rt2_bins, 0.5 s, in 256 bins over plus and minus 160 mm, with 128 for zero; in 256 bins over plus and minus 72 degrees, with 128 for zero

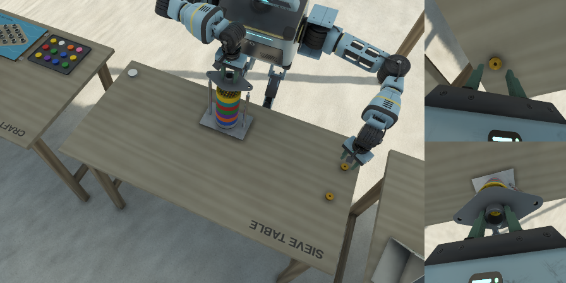R 443 1 301, 0 0 -100, 0 -100 0, 39. L 450 564 51, 0 0 -100, -53 -85 0, 49. Base. Camera 1266 298 1241, -48 -21 -85, -42 91 1

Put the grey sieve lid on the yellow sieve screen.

0 128 129 116 128 128 128 187 130 127 124 128 128 128 141 128 128 128
